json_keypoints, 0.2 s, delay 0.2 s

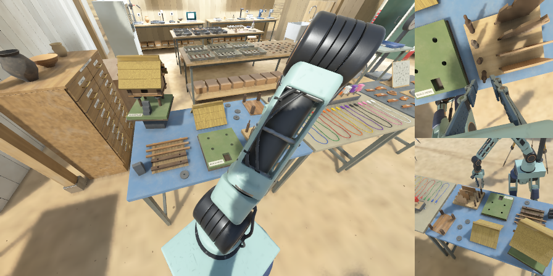R 194 -482 123, 0 0 -100, -39 -92 0, 37. Base. Head -39 47. Camera -18 85 652, 53 -43 -73, -63 -78 0
{"arm": {"points": [193.1, -481.6, 242.5, 204.9, -455.7, 122.5, 182.5, -507.9, 122.5]}, "base": [0.0, 0.0, 0.000], "head": [-0.676, 0.816]}

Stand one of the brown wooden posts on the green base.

{"arm": {"points": [192.0, -481.2, 187.5, 204.5, -455.8, 67.4, 182.1, -508.0, 67.5]}}
